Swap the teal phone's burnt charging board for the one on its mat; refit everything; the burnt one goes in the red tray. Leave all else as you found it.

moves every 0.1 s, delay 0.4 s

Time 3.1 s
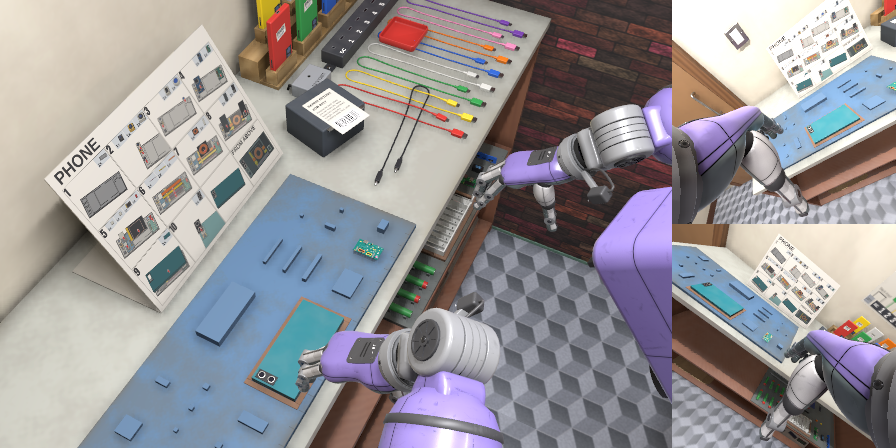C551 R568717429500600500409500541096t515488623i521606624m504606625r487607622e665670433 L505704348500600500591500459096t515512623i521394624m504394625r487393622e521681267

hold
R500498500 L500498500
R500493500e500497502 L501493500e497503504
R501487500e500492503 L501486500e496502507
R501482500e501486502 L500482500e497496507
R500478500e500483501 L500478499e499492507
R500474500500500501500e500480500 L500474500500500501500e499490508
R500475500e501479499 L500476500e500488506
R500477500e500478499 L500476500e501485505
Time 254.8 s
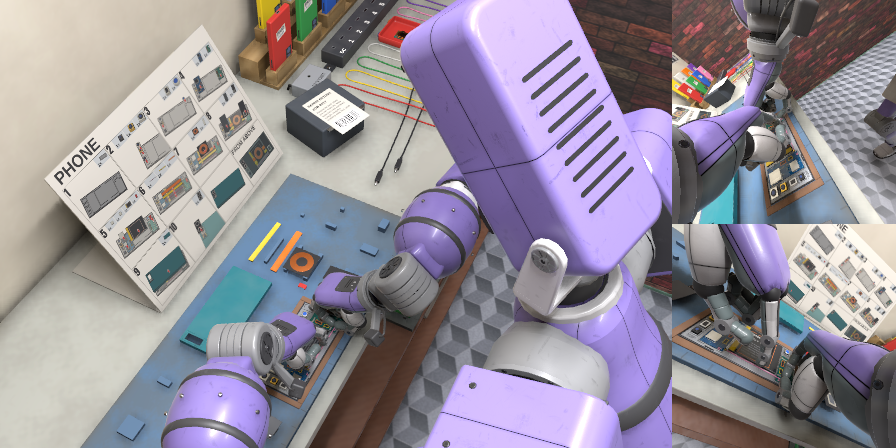C551 R498758402497600502416497554000t518539605i519552607m506543568r490540560e561709451 L482750379498600497454496411000t533422594i529391622m505460564r490462559e465686288

R500494500t500502499i500497498m500501498r500501499
R500492500m500501500r500501500
R500493500m500501501
R500494500t500503499r500500501
hold
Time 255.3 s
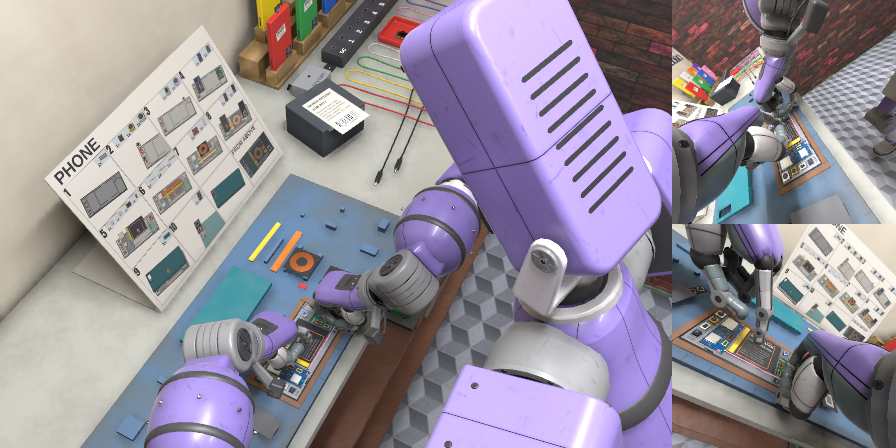C551 R498756402497600502416497554000t518539606i519552608m506543564r490542557e561708452 L476746377498600497454496411000t533422594i529390622m505460564r490462559e465684286

hold
hold
R505496511e509490510 L502498512
R511492523e521482518 L504497525
R517494535499499500500e536477523 L505498538
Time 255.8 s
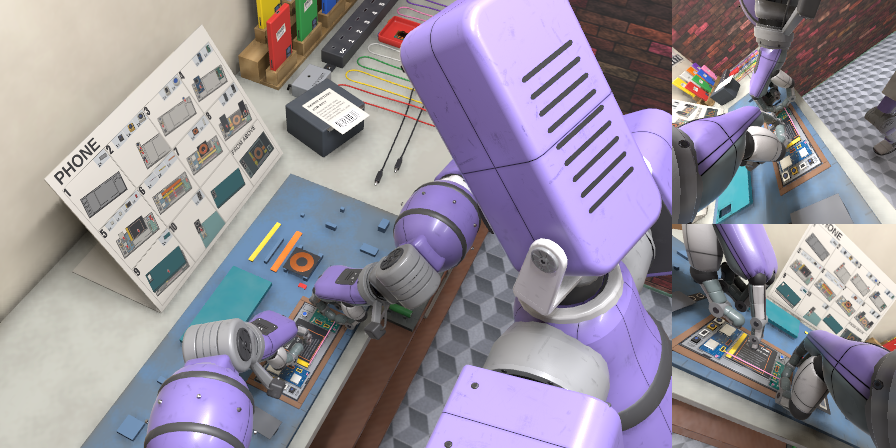C551 R498753402497600502416497554000t518539606i519552608m507545564r490542557e561707452 L476746377498600497454496411000t533422594i529390622m505460564r490462559e465684286

R521498541e547474523 L506499544
R521499544499500500500e550470520 L506499546
R518500545e548468515 L506499547
R508500546499500501500i501496498e538471509 L507500546
R498500549 L506501546
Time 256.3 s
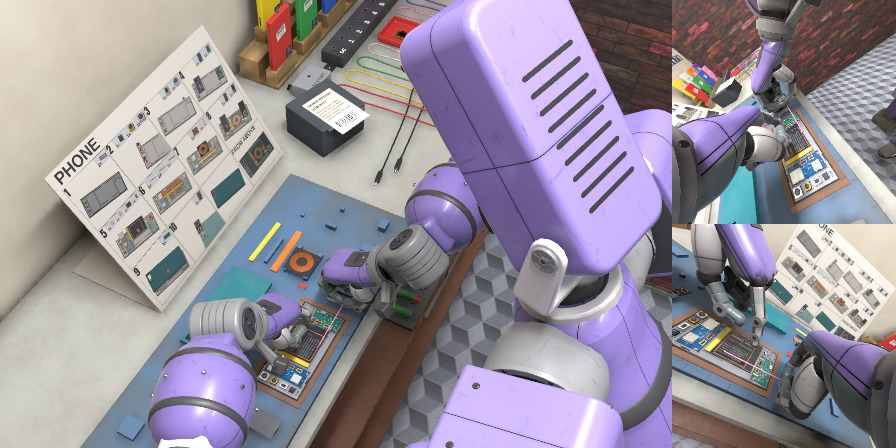C551 R502751411497600501416497554000t518539606i519552608m507545564r490542557e570701459 L478746387498600497454496411000t533422594i529390622m505460564r490462559e463685296

R492500549499500500500 L505505540
R491501547t501504498 L504507532
R495507541t501505497i501495497m500500499r500501499 L503508522
R500514531499500501500t501506497 L502507513e504501512
R502514520t501507496i501494496 L501504505
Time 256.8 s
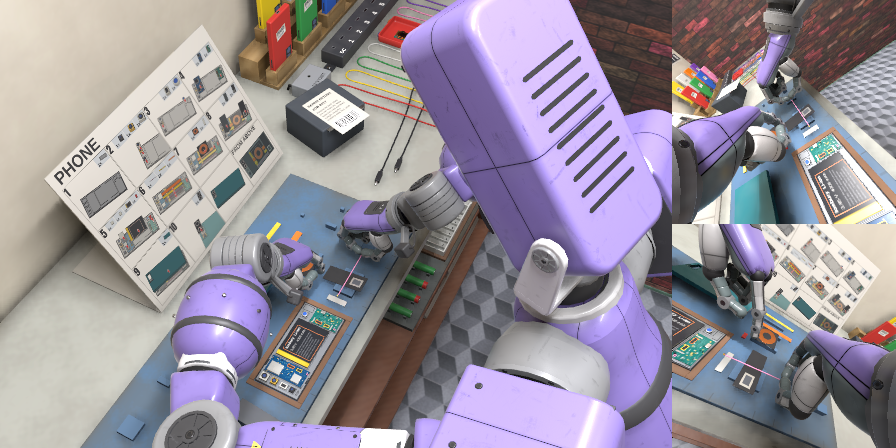C551 R509751436497600500416497553000t518539606i519552607m506545564r490542557e592685466 L481746413499600496454496411000t533422594i529390622m505460564r490462559e465687321

R503511511t501508496i501493496m500500499r500500499
R502508504
R501507501
R500505500
R500504500
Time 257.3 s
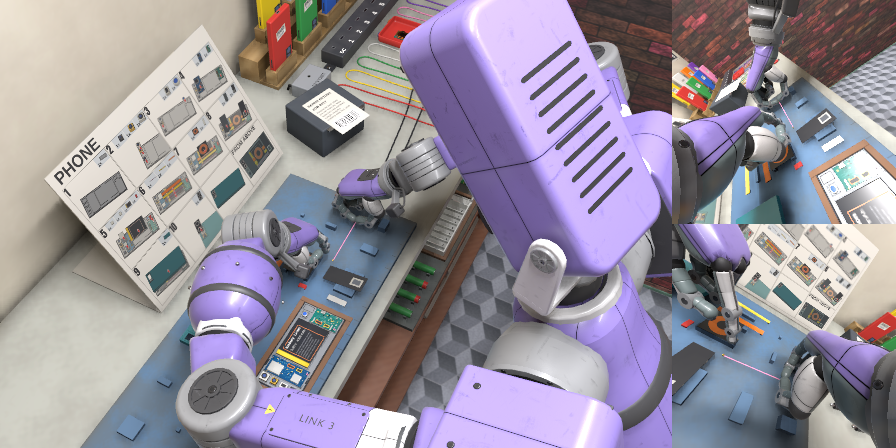C551 R507755455497600498415498553000t518539606i520552608m507545564r490543556e597681466 L483749423499600496454496411000t533422594i529390622m505460564r490462559e468689332

hold
R499501499
R499501499
R500501500
hold
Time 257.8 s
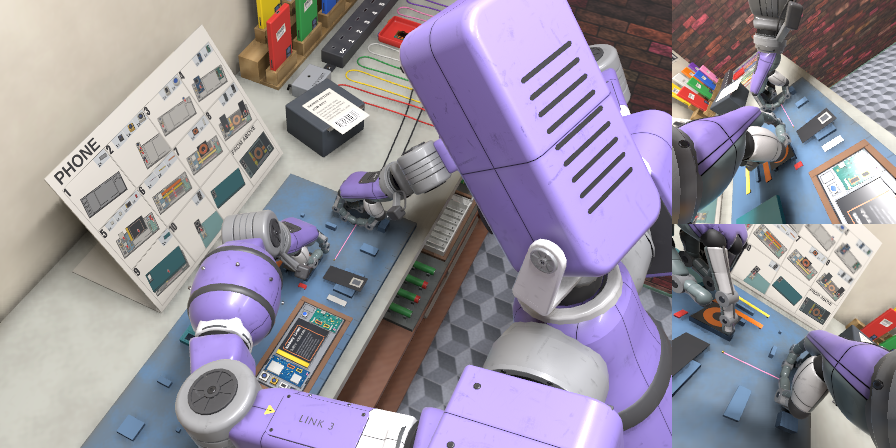C551 R507759457496600498415498553000t519540606i521552608m507545563r490543556e597682466 L483749423498600497454496411000t533422594i529390622m505460564r490462559e468689332

hold
Rt500504498i499496498 L505504499
Rt500500501i500499500 L510508499
Rt500499500i500501500 L510508499
Rt501498500i501502500 L506505499
R500499500t500497500i500503500 L503502499
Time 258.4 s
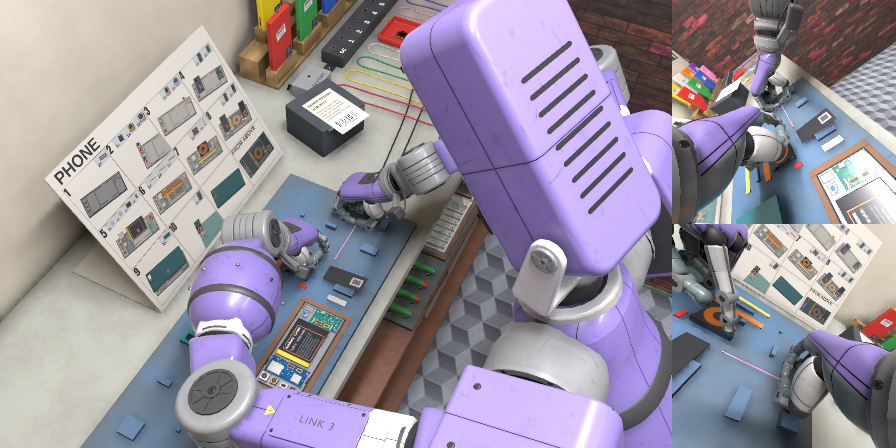C551 R507759457496600498415498553000t519540606i521552608m507545563r490543556e597682466 L483749423498600497454496411000t533422594i529390622m505460564r490462559e468689332

R500497500t500496500i500504500
R500493500t499492501i499509500m500499504r500499504 L500500500
R500491500t499495500i498508500m500499507r500499505
R500492499502500499500m500498507r500499505
R500494498503500499500i498502500m500500506r500499505
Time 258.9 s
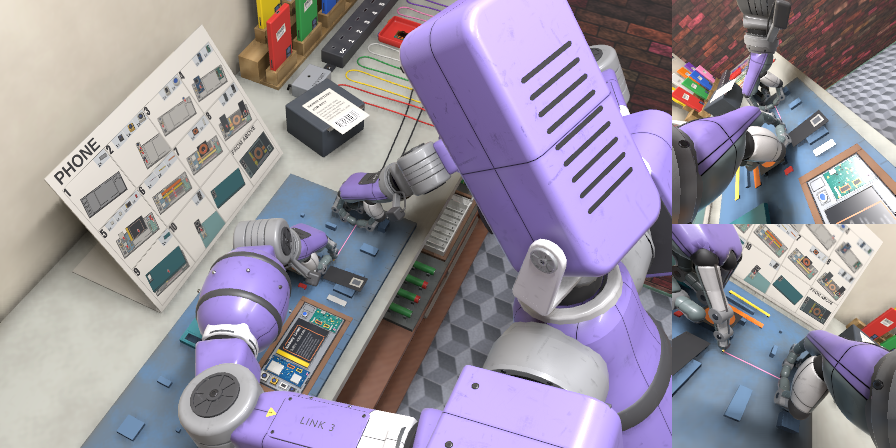C551 R507759457496600498415498553000t519538606i521553608m507545563r490543556e597682466 L487752423498600497454496411000t533422594i529390622m505460564r490462559e469690331

R499496498m500500505r500499505
R500497499501500500500i499500500r500499504
Rr500499503
hold
hold
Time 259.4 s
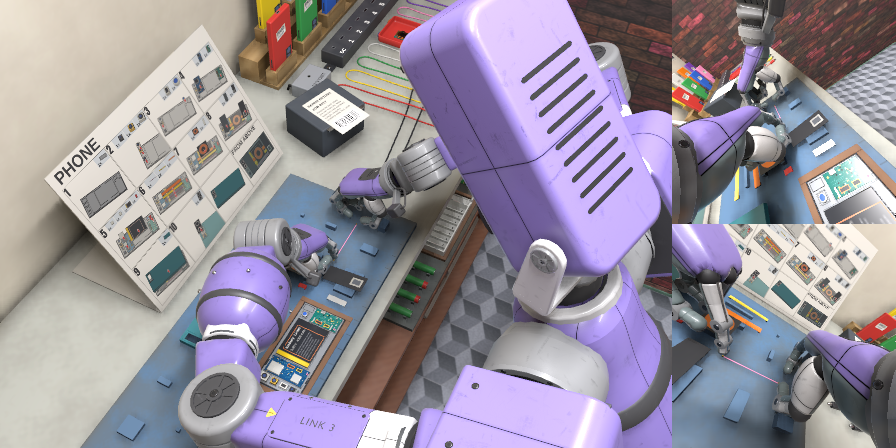C551 R507755456497600500415497553006t518532607i519562608m507543571r490542561e597681466 L487752423498600497454496411000t533422594i529390622m505460564r490462559e469690331

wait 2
L500503500
L499505500
L499506500
L500505500
L500504500
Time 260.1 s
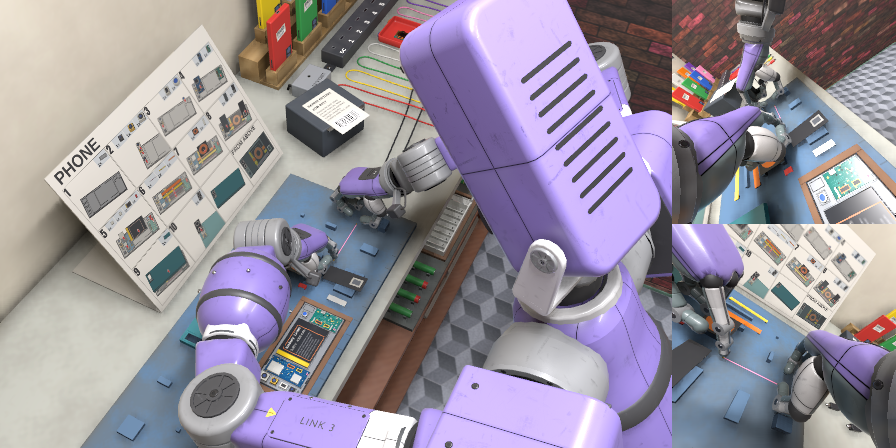C551 R507754456497600501415497553006t518532606i518563608m507543574r490540566e597681466 L487752423498600497454496411000t533422594i529390622m505460564r490462559e469690331

hold
L500502500i500499499
hold
Li500501500
hold
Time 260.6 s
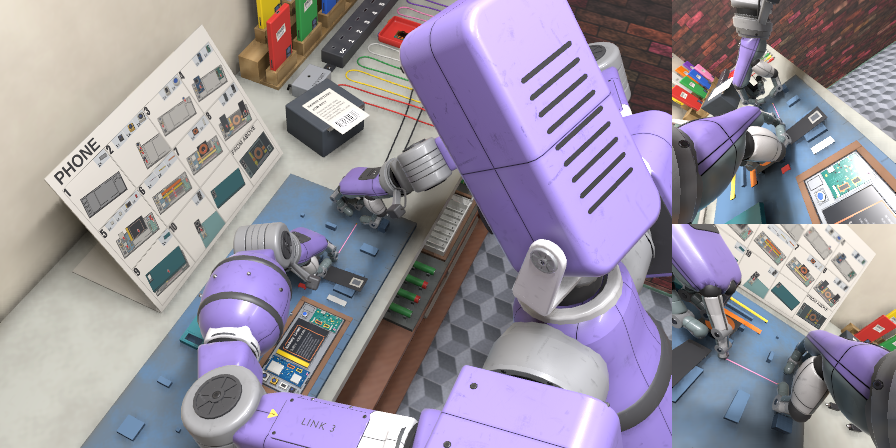C551 R507754456497600501415497553006t518532606i518563608m507543574r490540566e597681466 L486755423498600497454496411000t533422594i529390622m505460564r490462559e469692332

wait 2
L499501501
hold
L499501501
L498501501i499502501
hold
L498501501
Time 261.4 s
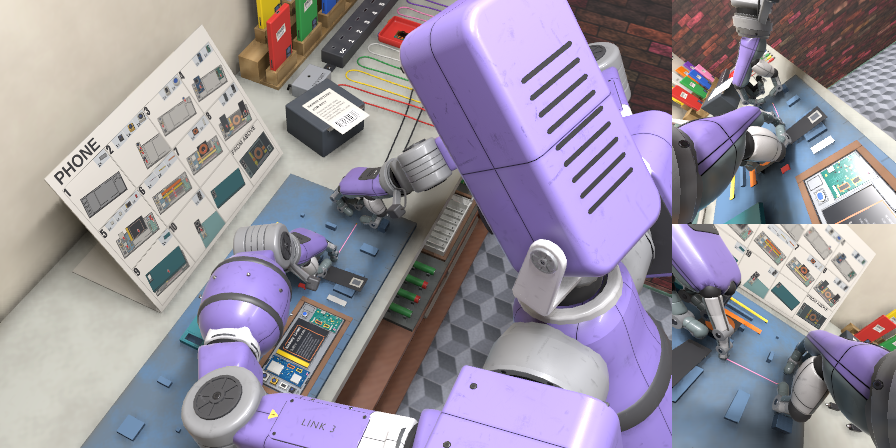C551 R507754456497600501415497553006t518532606i518563608m507543574r490540566e597681466 L486755423499600497454497411000t533422594i529389621m505460564r490462559e469692332

hold
L499501501
L498501501
hold
hold
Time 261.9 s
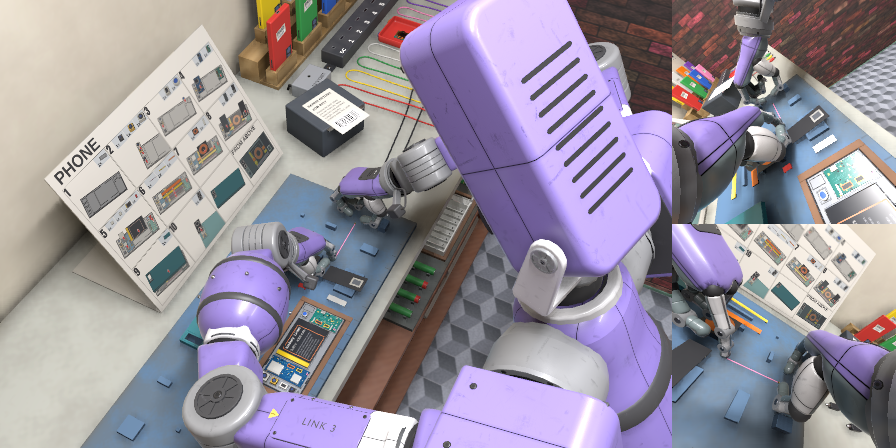C551 R507754456497600501415497553006t518532606i518563608m507543574r490540566e597681466 L486755423499600497454497411000t533422594i529390621m505460564r490462559e470692332

L501498500
L501495501
L502491506i500499500
L505490511
L507494514
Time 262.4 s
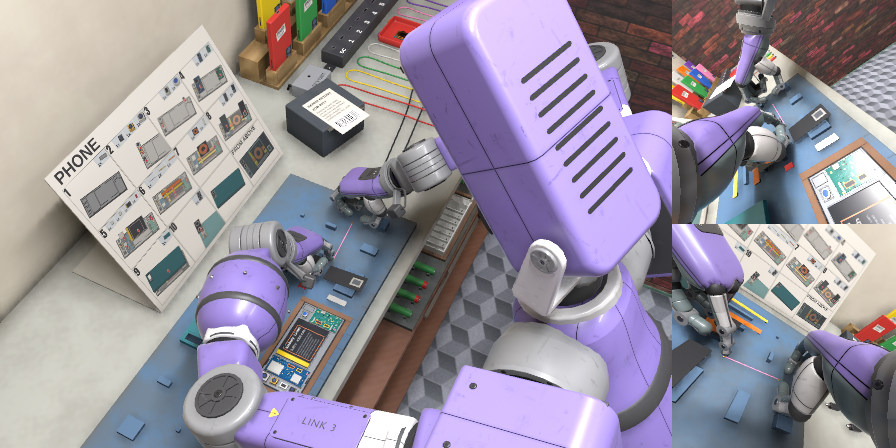C551 R507754456497600501415497553006t518532606i518563608m507543574r490540566e597681466 L485755423499600497454497411000t533422594i529390621m505460564r490462559e470692332

L509498516
L508501514
L506502510
L504502505
hold
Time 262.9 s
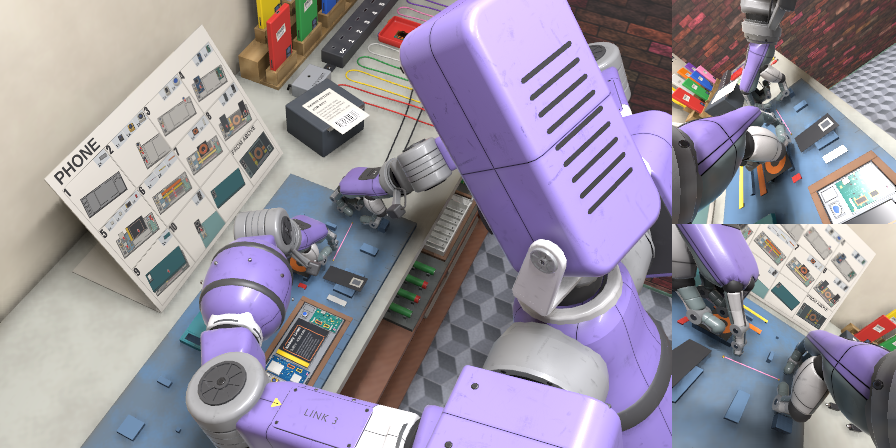C551 R507754456497600501415497553006t518532606i518563608m507543574r490540566e597681466 L487751427498600497454496411000t533422594i528390622m505460564r490462559e471690336

hold
hold
R498502501500498500500t500501500 L500502502
R496504502500496500500t500503499i500497499m500500499r500500499 L500504503
R495505502500495500500t500502500i500498500m500501500r500501500 L500505502e502499503
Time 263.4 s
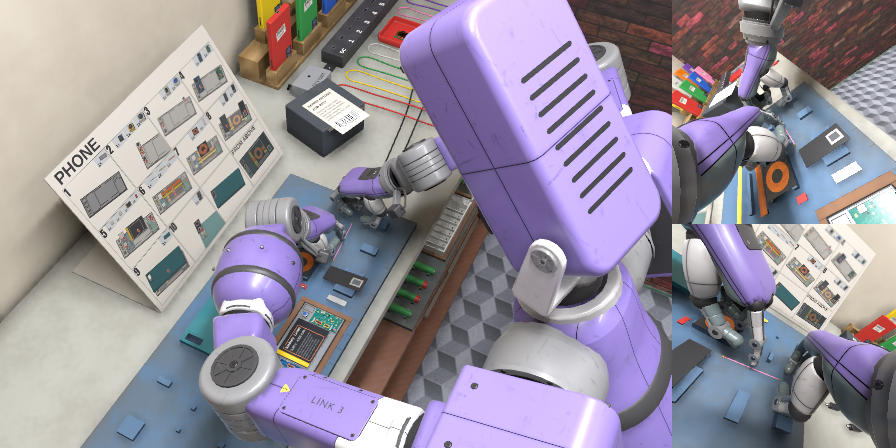C551 R507754456497600501415497553006t518532606i518563608m507543574r490540566e597681466 L490752432498600497454496411000t533422594i528390622m505460564r490462559e473691341

R496504501500496500500t500501499i500498499r500500499 L500505501
R498505500t500503498i501497498m500500499r500500498 L500505500
R500507500t500499500i500499500m500500501r500499500 L501505499
R500507500t500501500i500497500m499500500r500500499 L500503500
R500506500t500504499i500495499m500500497r500501498 L500504500i501500500
Rt500499501i500500501m500500501r500500501
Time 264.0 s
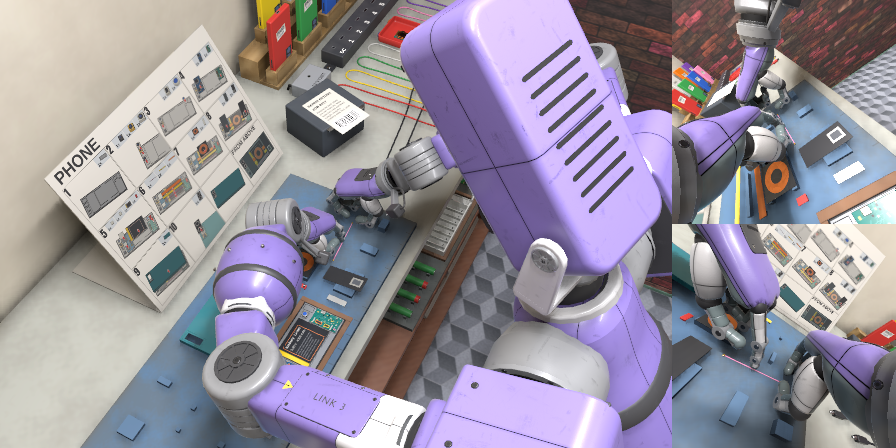C551 R505756457497600501412497548003t518534606i518561608m507544574r490541566e596682466 L490754433498600497454496411000t533422594i528390622m505460564r490462559e474691342

R500502501t500502499i500498499m501500500r500500501
Rt500498501i500503501m500500502r500500502 Li501500500
Rm500500501r500500501
hold
Rt499499502i499502502
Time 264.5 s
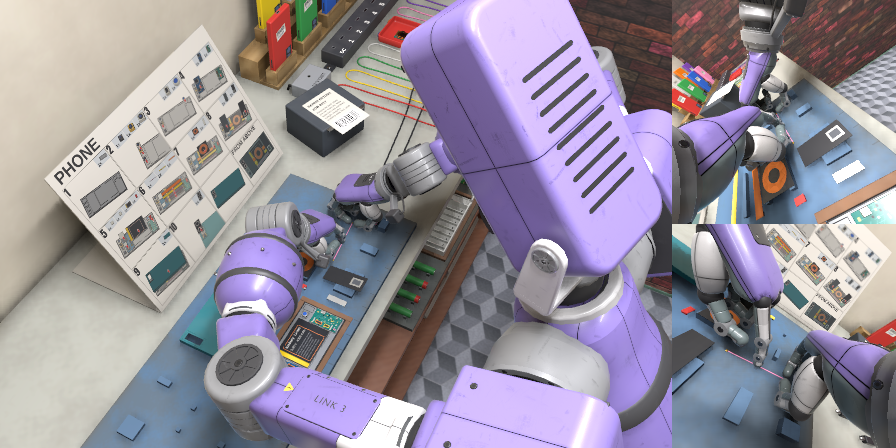C551 R505759457497600501412497548000t518537605i519556606m506543572r490541564e596683466 L490755433499600498454497411000t533422594i529389621m505460564r490462559e474692342

Rt499501502i499499502 L500503500i501501500
Rt500504501i500497501
Ri500496501 L501503500
Ri501495500 Li500503500
Rt500503500i501495500
Rt500503500 Li500503501
Rt500500499i500499499 Li500503501
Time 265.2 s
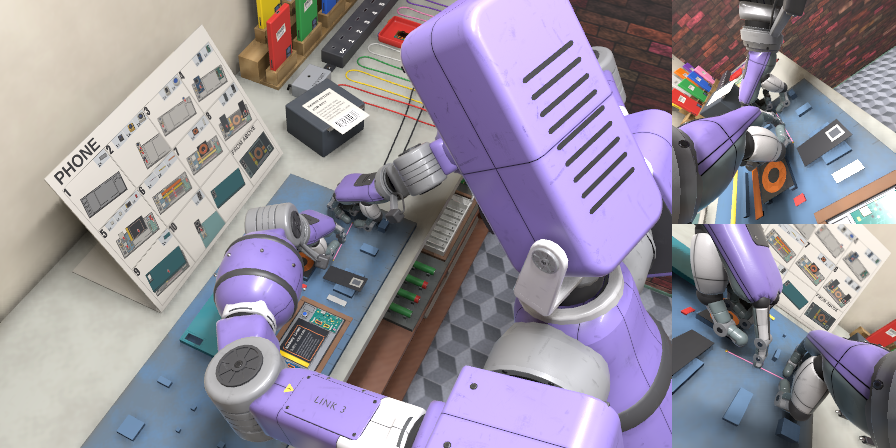C551 R505759457497600501412497548000t517537607i518557608m507543574r490540566e596683466 L490755433499600498454498411000t533422594i529388621m505460564r490462559e474692342

Rt500502498i500497498m500500499r500500499
Rt501505496i501494496m500500497r500500497
Rt501507496i501493496 Li501503501
Rm500500497r500500497
Rm500500497r500500497 L500500499i501504502
Rm500500497 L500498499
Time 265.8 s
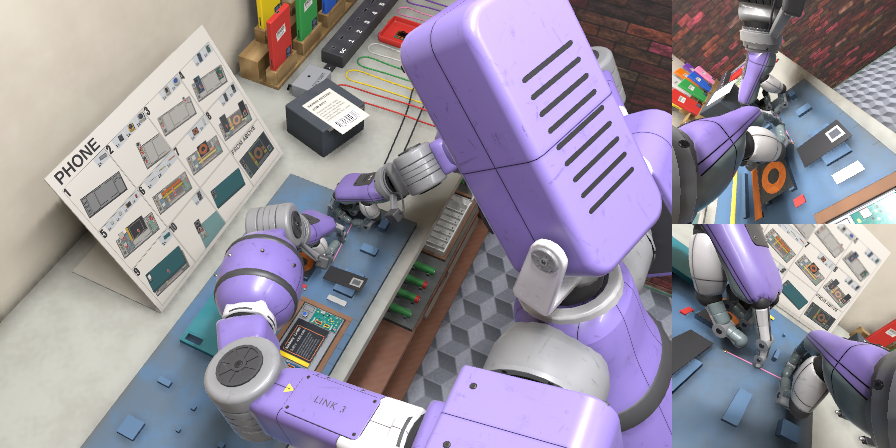C551 R505759457497600501412497548000t518540606i519554608m507543574r490540565e596683466 L490755433499600498454498411000t533422594i529389620m505460564r490462559e474692342

Rm500500497r500500497 L500494500
Rm500500497r500501497 L498490500i500503502
R501501500 L491487498i499499500
R501500500m500500497r500501498 L484486496i499498499
R500499500 L480489494
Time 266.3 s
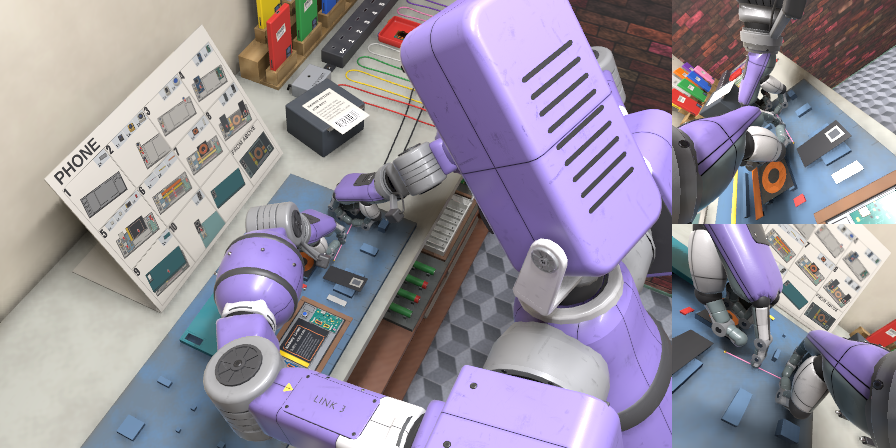C551 R505759457497600501412497548000t518540606i519554607m507543569r490540561e596683466 L490755433499600497454497411000t533422594i530391621m505460564r490462559e474692342

R500498500m500500497r500501498 L482493494
R500497500 L490497496i500499500
R500496500
R500494500t500505497i501495497m500502499r500501499
R500492500t500503499i501497499r500501500 L500501500
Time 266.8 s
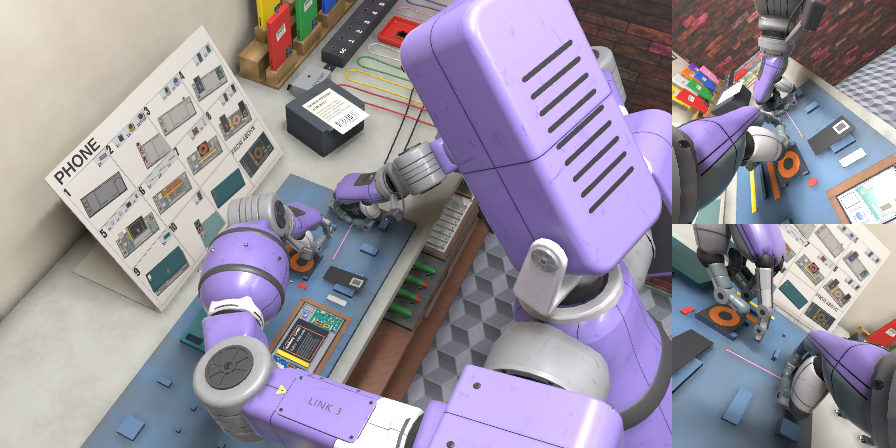C551 R505759457497600501412497548000t518540606i519553608m507544565r490541557e596683466 L483748431498600497454496411000t533422594i529391621m505460564r490462559e472689340

R500492500m500501501r500500501
R500494500
Rt500503498i500496498m500499502
hold
hold
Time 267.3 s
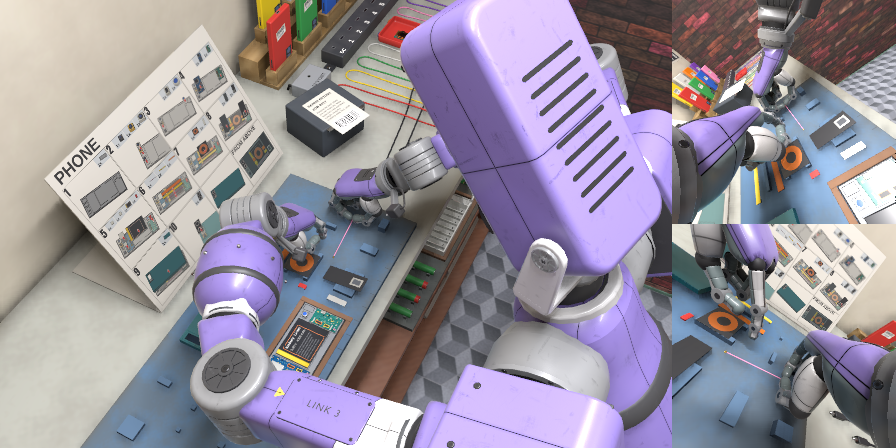C551 R505756457497600501412497548000t518540606i519553608m507545562r490543556e596682466 L482748430498600497454496411000t533422594i529390621m505460564r490462559e471689339

R497495489e494499501 L498500488
R494491476 L495500475
R496492463499501500500 L491500463e485497464
R502497454498503500500 L490500456
R505499451 L490500454
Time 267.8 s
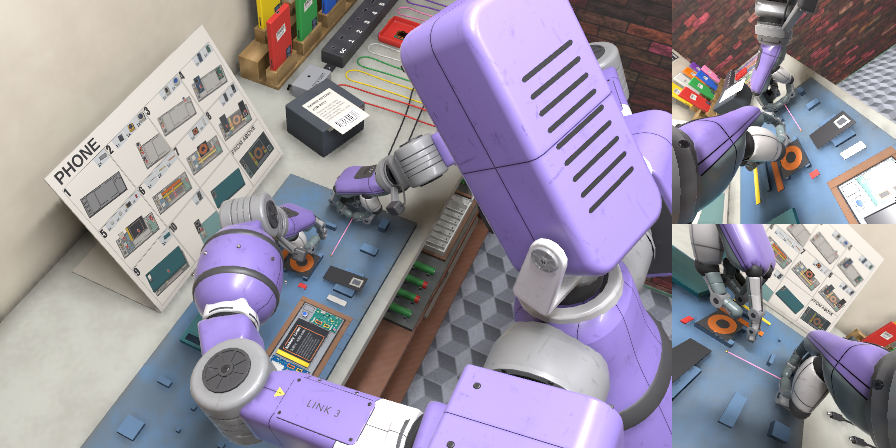C551 R505754456497600501412497548000t517539606i519553608m507544564r490542557e597681466 L482748430498600497454496411000t533422594i529390621m505460564r490462559e471689339

R507500450499502501500t501505498i501496498 L490500453
R505501450499502501500t501505497i501495497m500500499e476522494 L490500453
R500501450498502500500t501506497 L490500453
R491500454498502500500i501494496m500501499r500501499 L490500454e500494457
R484501456499502500500i501494497 L490501454e503492457
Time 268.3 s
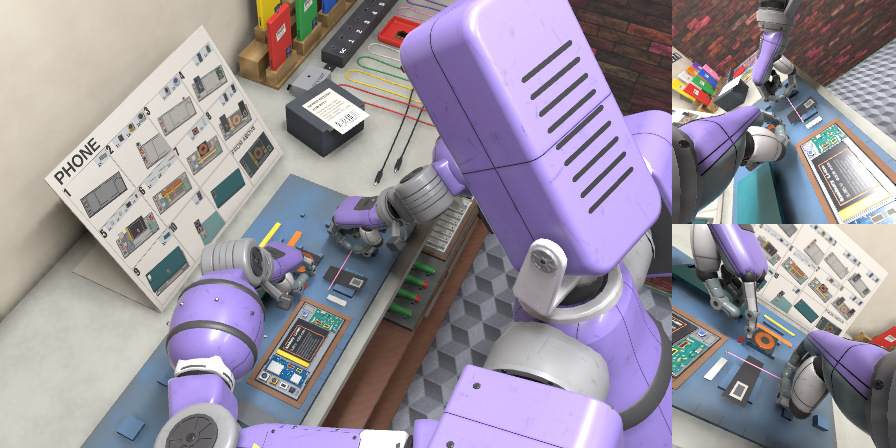C551 R505751434496600499414497550000t517539606i519553608m507544564r490542557e590686465 L477748408498600497454497411000t533422594i529390621m505460564r490462559e464688319

R483505462499502500500t500503498i501496498 L491501454e506493458
R485509470499502501500r500500501 L491501455
R490510480t500504498m500500501r500499501 L492501460
R494508488 L493502467
R497505494 L494502477
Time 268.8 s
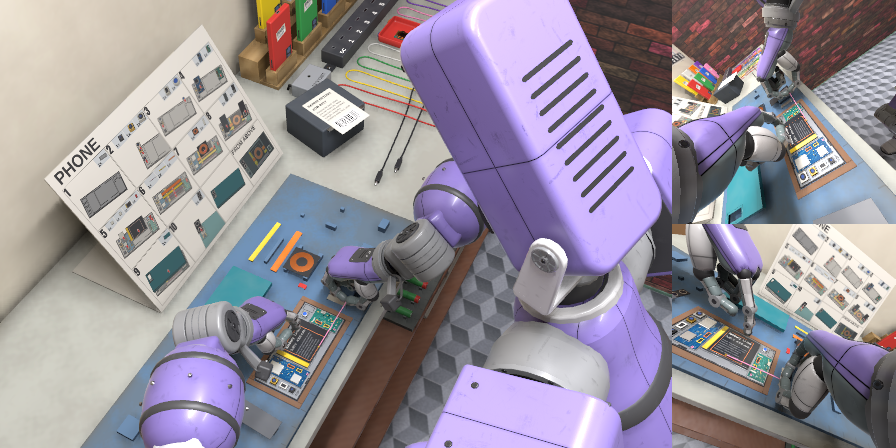C551 R501752408495600497416497554000t518540606i519553608m507545563r490543556e572701459 L471748382498600497454497411000t533422594i529390621m505460564r490462559e464686293

L496502486
Rr500500501 L499501493
Rm500499501 L500501498
hold
hold
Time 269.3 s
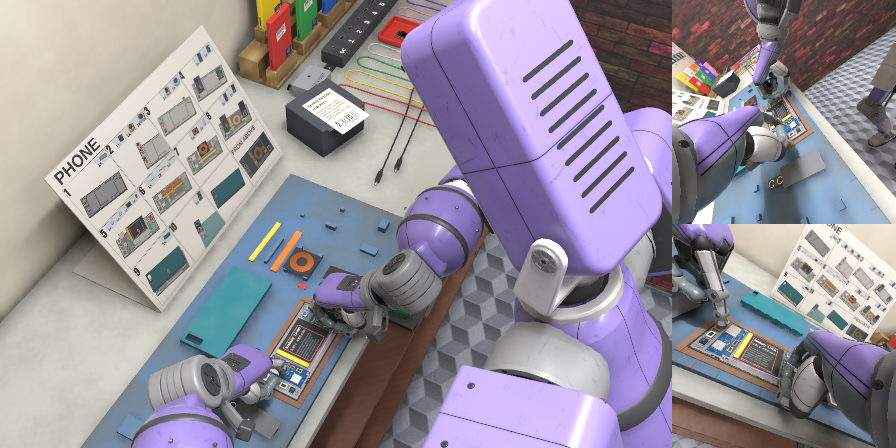C551 R497756400494600496417497555000t518540606i519553608m507545564r490542557e562709452 L467749364498600497454497411000t533422594i529390621m505460564r490462559e468684275

hold
R500500501498500501500
R500500501497500501500
R501501502496500502500
R501501501496500502500
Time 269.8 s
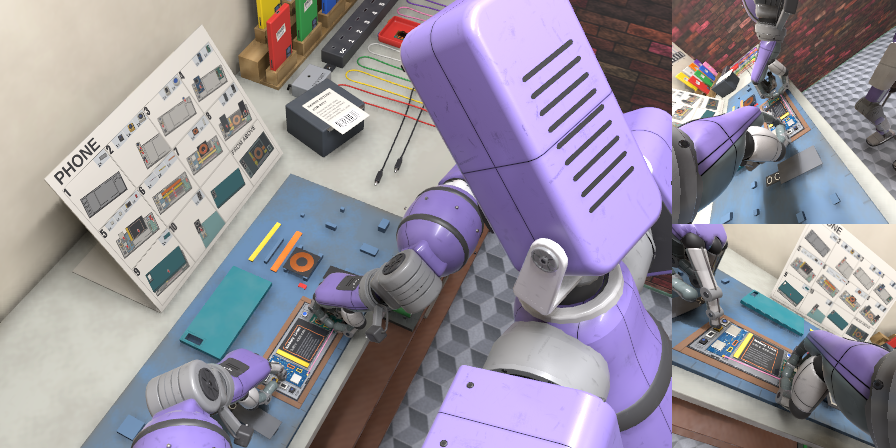C551 R497756400494600496417497555000t518540606i519553608m507544565r490542558e562709452 L467749363498600497454496411000t533422594i529390621m505460564r490462559e469683274

R500501501497500502500
hold
hold
R500500500499500500500
hold
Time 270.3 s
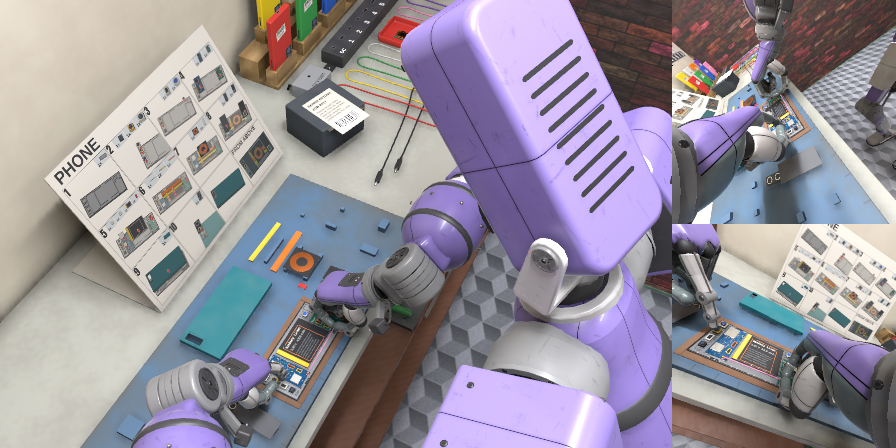C551 R497756400491599490417498555000t518540606i519553608m507544565r490542558e566708453 L467749363498600497454496411000t533422594i529390621m505460564r490462559e469683274

hold
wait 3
R501500499499500501500
R501500499498500501500
hold
hold
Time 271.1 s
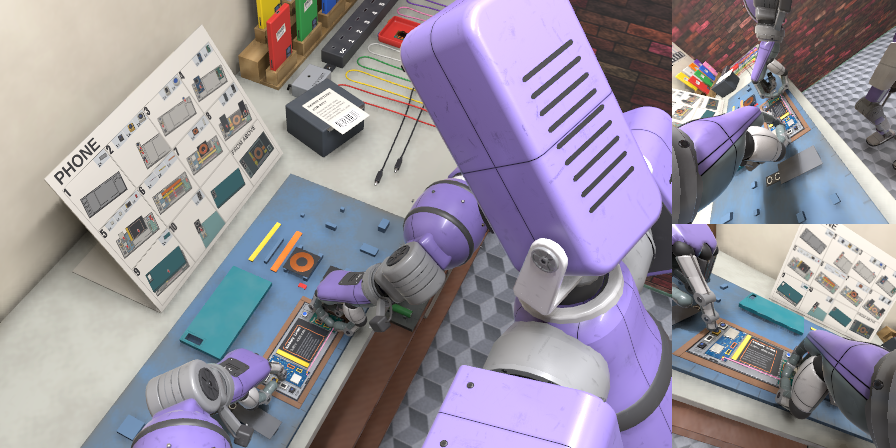C551 R497756400491599489417498555000t518540606i519553608m507544565r490542558e567708454 L467749363498600497454496411000t533422594i529390621m505460564r490462559e469683274

hold
hold
hold
hold
hold
R500501501499500500500 L509500508
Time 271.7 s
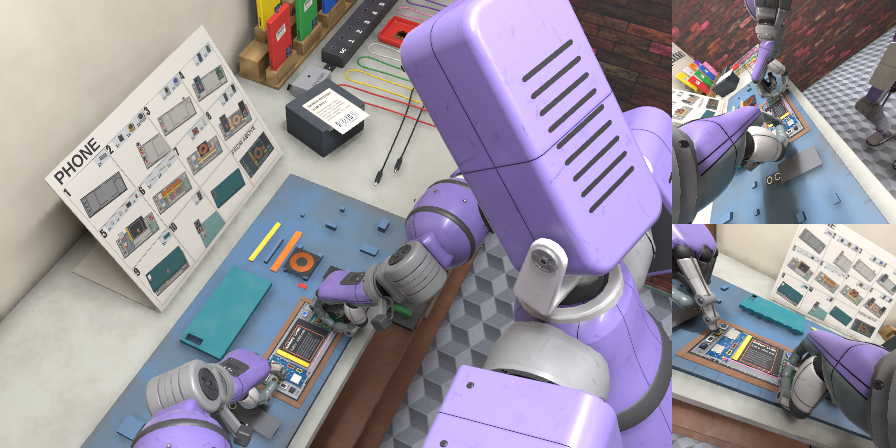C551 R497756400490599487417499555000t518540606i519553608m507544565r490542558e568708454 L467749363498600497454496411000t533422594i529390621m505460564r490462559e469683274

R499502501 L519500518
R500502501 L528503526e493504520
R500502500 L531505528
R500502500 L524505522
L513505512
R500501500 L505505505
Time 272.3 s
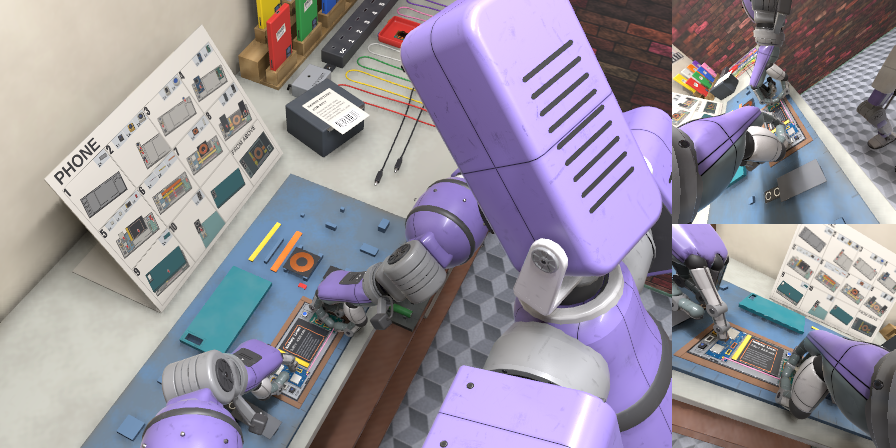C551 R497757400490599486417499555000t518540606i519553608m507544565r490542558e568707454 L473749368498600497454496411000t533422594i529390621m505460564r490462559e468684277

R500501500 L501506501
R500501500 L500506500
L500505500
Rt501504498
Rt501503499 L500502499
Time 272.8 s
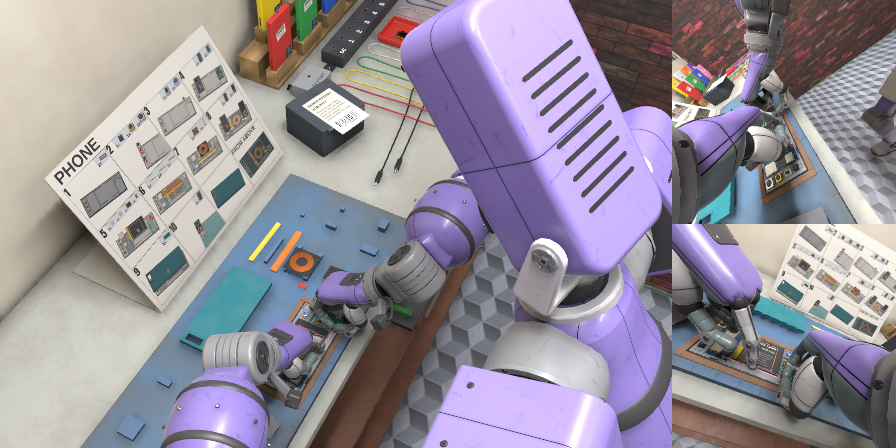C551 R497757400490598486417499555000t517540606i519553608m507544565r490542558e569708454 L481752376498600496454496411000t533422594i529390621m505460564r490462559e466687285

Rt501504498
Rt501505498i500495497m500501499r500500499
Ri501494496
Rt501506497m500501498r500501498
Rt501505498i501495497
Rt500502499i500498499m500499500r500500501 L500502499
Rt500499500i500501500 L499503499
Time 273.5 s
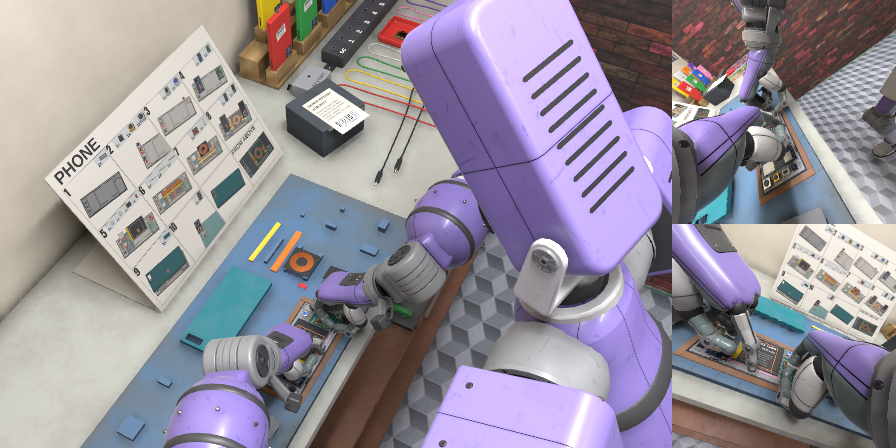C551 R497757400490598486417499555000t517540606i519553608m507545564r490542557e569708454 L482753376499600497454497411000t533422594i529390621m505460564r490462559e466688285

Rt500498500i500502500m500500501 Li500501501
Rt500497500i500503500 Li500502501
Rt500496500i499505500m500500502r500499501
Rt500495500i499506500m500499505r500498504
R500498500i499505500m499499507r500498506
R500496500m499499507
R499494500r500500504 Li499503501
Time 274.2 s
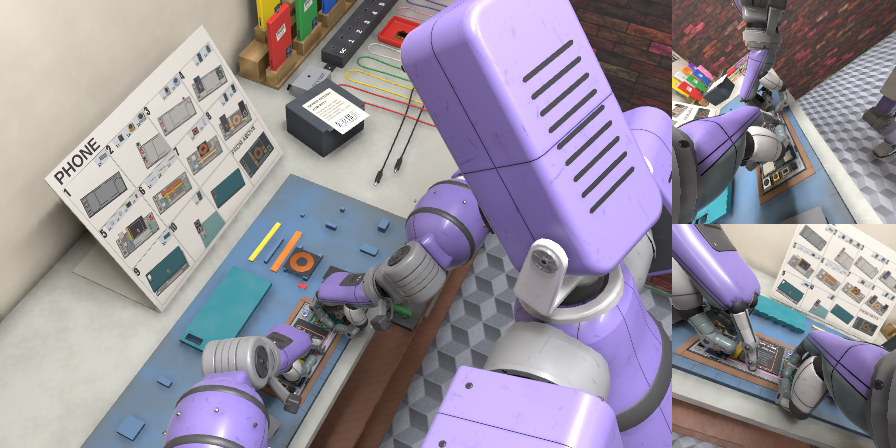C551 R497758400490599486417499555000t517538606i519555608m507545564r490543558e569708454 L481754376499600498454498411000t533422594i529389621m505460564r490462559e466688285

R499491502m500500502e496494503
R495487510500500499500m500500502r500500502
R490486521501500498500
R484489533503500498500
R480495542503499498500
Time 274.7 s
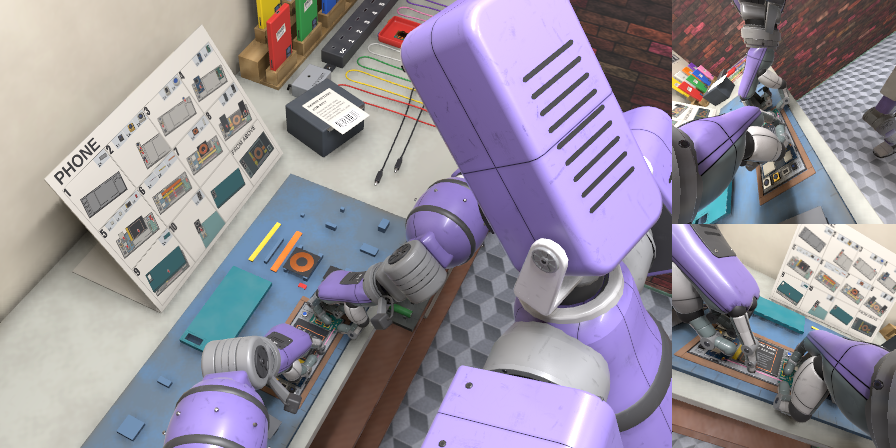C551 R497756400490598486417499555004t517533606i518561608m506543572r490540564e568708454 L481754376499600498454498411000t533422594i529389621m505460564r490462559e466688285

R477498546503499498500e505480511 Li499504501
R478499545503499498500e501482509
R478500545504499498500
R478500546504499498500 L500502499
R478499546504499498500 Li499504502
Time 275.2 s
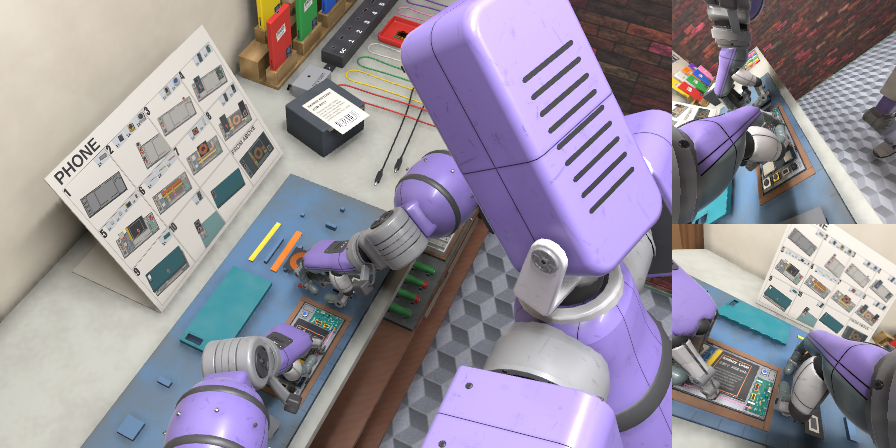C551 R491751414493599489416500555004t517533606i518561608m506543574r490540566e569699459 L481754376499600498454498411000t533422594i529389621m505460564r490462559e466689285

R478500546504499498500
R481504539503499499500
R484506533502500499500e492494500
R490507521502500499500e493497499
R493506513 Li500504501
